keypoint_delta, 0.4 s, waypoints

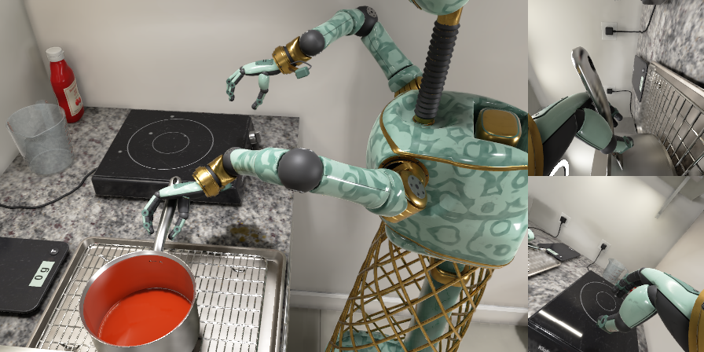R -49 582 959, -35 91 -21, -93 -32 17, 43, tips 13 12 104, 18 67 105, 3 68 105. L -205 684 643, -31 68 -67, 93 35 -9, 28, tips 13 -17 105, 18 -59 106, 4 -57 105. Camera 809, 0 65 76, 100 0 0

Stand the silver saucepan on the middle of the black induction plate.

R468537494466475448466453450t500498500i500501500m500499500 L500500500484495501517507498t500491500i500511500m500508500
